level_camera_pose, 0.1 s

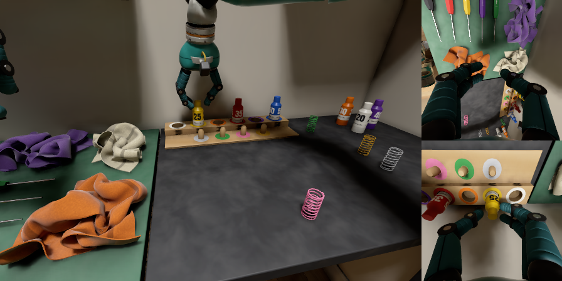R -32 142 479, -7 96 27, -97 0 -24, 28, tips 0 -23 146, 12 22 147, -12 22 147. L -239 52 201, -6 94 34, -17 -34 92, 30, tips 0 24 145, 12 -24 146, -12 -23 146. Base. Head -14 29. Camera 234, 0 48 88, 100 0 0
R492536370493596527403500476028t500500500i500500500m500500500 L440513300494594534483466592030t500500500i500500500m500500500 B500500500 E500500

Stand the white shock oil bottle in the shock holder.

R492535370493596527403500476028
